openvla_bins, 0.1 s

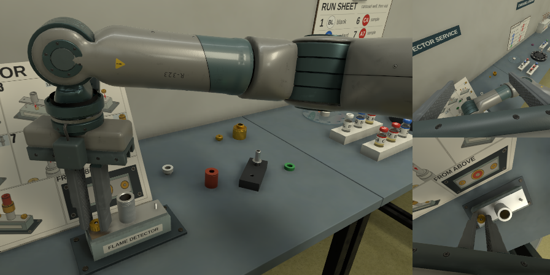R -173 129 477, -3 89 46, 100 6 -4, 19. L -92 -316 195, 11 11 99, 99 3 -12, 128. Camera 402, 3 -89 -46

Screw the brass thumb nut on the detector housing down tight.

128 128 128 128 128 129 61 128 128 128 128 128 128 255
